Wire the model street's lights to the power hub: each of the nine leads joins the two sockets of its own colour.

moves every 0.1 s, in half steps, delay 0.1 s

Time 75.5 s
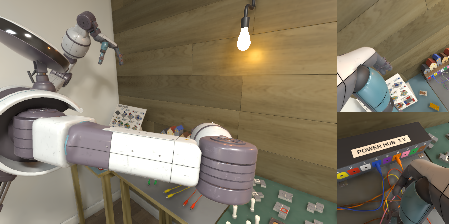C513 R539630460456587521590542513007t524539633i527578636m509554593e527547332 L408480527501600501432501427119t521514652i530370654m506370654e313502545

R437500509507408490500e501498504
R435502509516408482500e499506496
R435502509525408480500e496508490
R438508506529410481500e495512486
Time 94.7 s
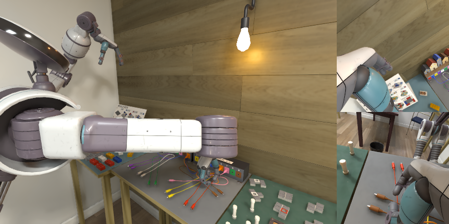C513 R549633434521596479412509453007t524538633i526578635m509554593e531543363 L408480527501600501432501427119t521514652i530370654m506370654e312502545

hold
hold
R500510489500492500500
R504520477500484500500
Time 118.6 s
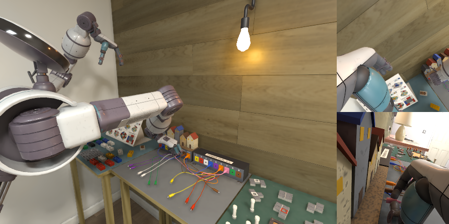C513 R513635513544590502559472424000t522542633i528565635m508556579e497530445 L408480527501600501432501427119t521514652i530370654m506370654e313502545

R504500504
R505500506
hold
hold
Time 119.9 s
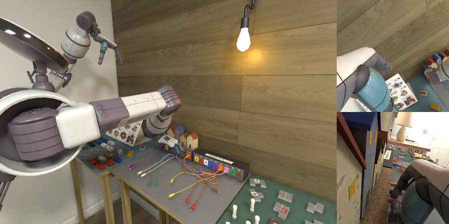C513 R515635515547588504559472424000t520543633i528566635m508556579e495531446 L408480526501600501432501427119t521514652i530370654m506370654e313502545

Rt507515494i503486492
hold
Rt505511495i502489494
R504502504t502504498i501496498
R501502501t500499500i500500499
R501502501i500501500
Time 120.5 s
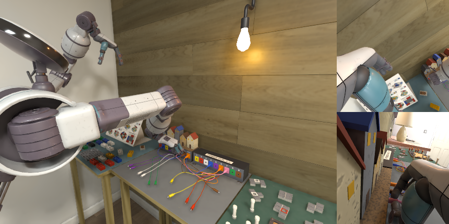C513 R515634515547588505559472424000t519542633i528567636m508556579e496531446 L408480527501600501432501427119t521514652i530370654m506370654e313502545

R500502500t500499500
R495502494501498501500t500499500i500501500
R486502485504494502500t501497500i500502500
R482502481508488503500t502495500i499507499m500499504
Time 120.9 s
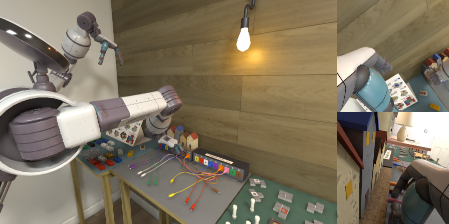C513 R514635514547588506560474425002t519540633i527569636m508556579e497530445 L408480527501600500432501427119t521514652i530370654m506370654e313502545

R482502481514482506500t503496500i498509499m500500507e538486456
R486502485518478508500t503499500i499507500m500500507e550498442
R492504488517478506500t503502500i500502500m500500508e544502448
R496504493511486503500t502503500m500500506
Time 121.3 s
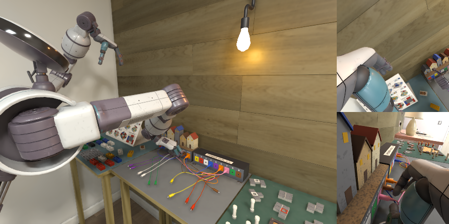C513 R510635512542589520570483431009t523537633i526577635m508555586e503528438 L408480527501600501432501427119t521514652i530370654m506370654e312502545

R499500499t501503500i500499500m500499505
Rm500500502
Rm500500502
Rt500498500i500502500
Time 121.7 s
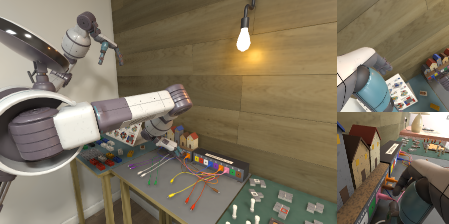C513 R510635512540588525573486433005t524540633i526577635m509554592e506528434 L408480527501600501432501427119t521514652i530370654m506370654e313502545

R496496496
R492492488
R482486481
R473484471
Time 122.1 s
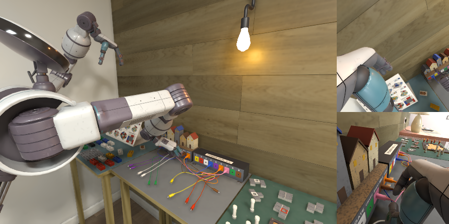C513 R509634510540588525573486433008t524538633i526578635m508555593e506528434 L408480527501600501432501427119t521514652i530370654m506370654e313502545

R456484456
R445488444499508501500
R441492443497536503500
R445496450496566504500
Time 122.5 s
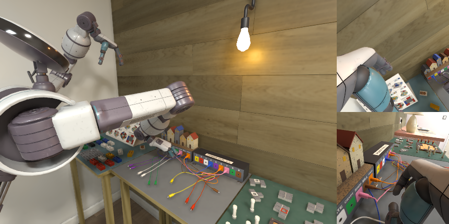C513 R498631499542588521566486427008t524538633i526578635m508555593e508526432 L408480527501600501432501427119t521514652i530370654m506370654e313502545

R453500464496584504500e476540536
R464500476494588505500e472520537
R470498482494588505500e478522529
R474498481496588507500e485514519
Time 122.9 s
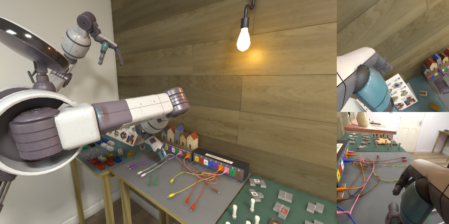C513 R491631492544590497522486403008t524538633i526578635m508555593e504531437 L408480527501600501432501427119t521514652i530370654m506370654e313502545

R475500479498588507500e497516506
R477498484498588507500e512522486
R477502481500590508500e528534468
R478502482500590508500
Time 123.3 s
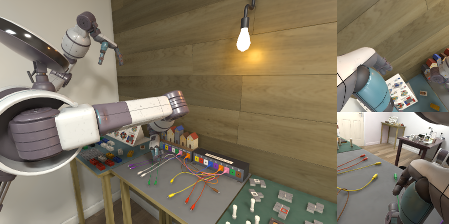C513 R485630487531591472463484409008t524538633i526578635m508555593e503535438 L408480527501600501432501427119t521514652i530370654m506370654e312502545

R481498482501588507500
R477500481504588507500
R475502479504588507500
R477502481505590506500
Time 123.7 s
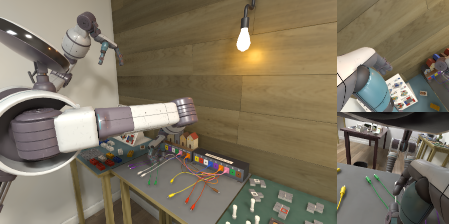C513 R479630483506592462417483446008t524538633i526579635m508555593e512540427 L408480527501600500432501427119t521514652i530370654m506370654e313502545

R477504481505590506500
R478504479505590506500
R477506475507590504500
R478506474508590503500
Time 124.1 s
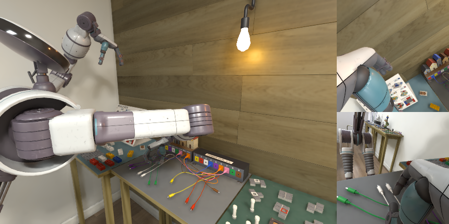C513 R472631479480593470402482511008t524538633i526579635m508555593e526543396 L408480527501600500432501427119t521514652i530370654m506370654e313502545

R478506474508586503500
R481506474507578502500
R482508478507562502500
R485506484506546500500
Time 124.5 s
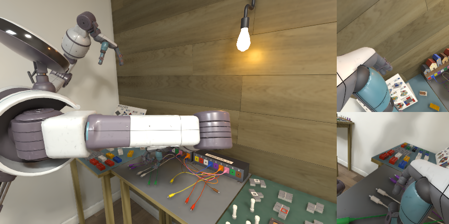C513 R467632474469594486419481555008t524538633i526579635m508555593e531543375 L408480527501600501432501427119t521514652i530370654m506370654e313502545

R492504491504526502500
hold
hold
hold
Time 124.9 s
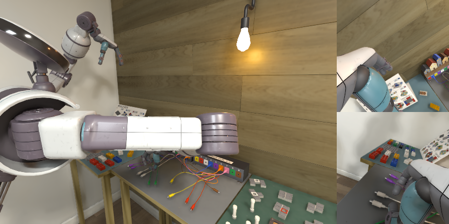C513 R466633473467594493428480567008t524538633i526579635m508555593e531542364 L408480527501600501432501427119t521514652i530370654m506370654e313502545

R492510491
R482518484499502499500
R475528479
R475532479
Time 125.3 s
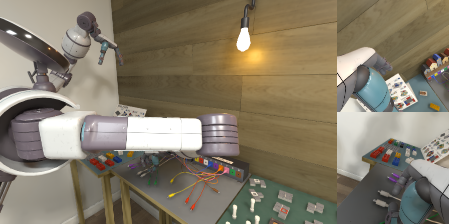C513 R463635471467594493429480567008t524538633i526579635m508555593e531543363 L408480527501600501432501427119t521514652i530370654m506370654e313502545

R482534484
R492526491
R497518497
R499514499
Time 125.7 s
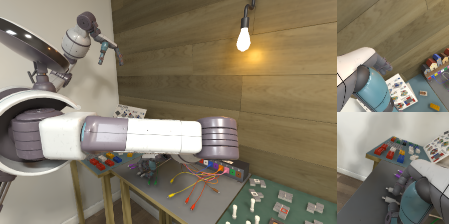C513 R460641468467594493429480567008t524538633i526578635m508555593e531545363 L408480527501600501432501427119t521514652i530370654m506370654e313502545

hold
Rt500500501
hold
Rt500499502
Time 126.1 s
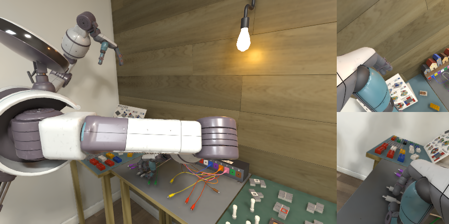C513 R461642468468595493429481567007t524539632i526579635m508555593e531545363 L408480527501600501432501427119t521514652i530370654m506370654e313502545

Rt500501501i500499500
Rt500504501i500495500
hold
Ri501495500
Rt499503500i500495500
